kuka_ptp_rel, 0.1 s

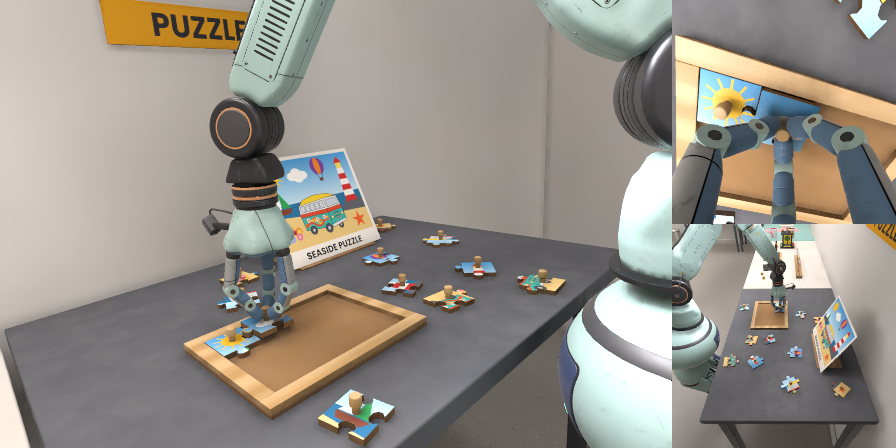R joints -11 30 111 -3 29 133, 448 86 41, 4 0 -100, -49 -87 -2, 8, tips 0 -13 146, 10 6 146, -10 5 146. Torso joints 287. Base. Camera 53 515 292, 51 -83 -23, -86 -51 -8

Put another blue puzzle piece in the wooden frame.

PTP_REL {A1 -0.07, A2 0.29, A3 0.01, A4 -0.06, A5 -0.30, A6 0.13}
GRIP(0.0)
